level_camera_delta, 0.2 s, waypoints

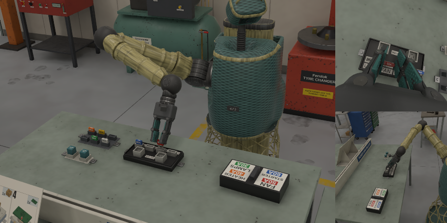R -86 951 1507, -26 81 -53, -89 0 45, 28. Base. Camera 1049, -3 48 88, 100 5 0

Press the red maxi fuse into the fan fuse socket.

R500502500500500500472 B500500500
